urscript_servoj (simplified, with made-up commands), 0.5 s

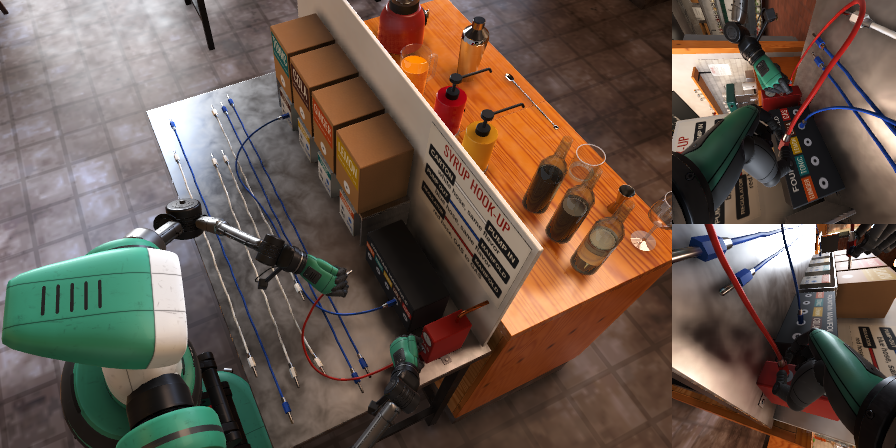R joints 44 34 -28 89 71 -56 -87, 647 -156 848, 69 4 -72, -2 100 3, 4, tips 19 34 106, 18 60 108, 7 46 62, -10 43 55, -22 42 51. L joints 52 45 -46 126 38 -61 -31, 542 71 946, 75 14 -65, -19 98 -1, 2, tips 18 -35 107, 18 -59 108, 7 -45 62, -11 -43 55, -22 -42 50. Torso joints 203. Base. Camera 251 -525 2192, 23 51 -83, 91 -42 0
right: servoj([0.7763, 0.6009, -0.4880, 1.5574, 1.2420, -0.9726, -1.5238])
right: rq_move(244)
right: set_thumb([0.019, 0.034, 0.106])
right: set_index([0.018, 0.060, 0.108])
right: set_middle([0.007, 0.046, 0.062])
right: set_ring([-0.010, 0.043, 0.055])
right: set_little([-0.022, 0.042, 0.051])
left: servoj([0.9163, 0.7807, -0.7989, 2.1992, 0.6576, -1.0617, -0.5408])
left: rq_move(249)
left: set_thumb([0.018, -0.035, 0.107])
left: set_index([0.018, -0.059, 0.108])
left: set_middle([0.007, -0.045, 0.062])
left: set_ring([-0.011, -0.043, 0.055])
left: set_little([-0.022, -0.042, 0.050])
set_torso([0.203])
set_base([0.000, 0.000, 0.0000])

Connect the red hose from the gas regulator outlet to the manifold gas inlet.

right: servoj([0.7270, 0.6374, -0.5053, 1.6575, 1.1347, -0.9150, -1.5030])
right: rq_move(215)
right: set_thumb([0.018, 0.026, 0.107])
right: set_index([0.018, 0.068, 0.108])
right: set_middle([0.007, 0.043, 0.069])
right: set_ring([-0.010, 0.042, 0.061])
right: set_little([-0.021, 0.040, 0.056])
left: rq_move(255)
left: set_thumb([0.018, -0.046, 0.101])
left: set_index([0.020, -0.049, 0.103])
left: set_ring([-0.011, -0.043, 0.056])
set_base([0.000, 0.000, -0.0001])
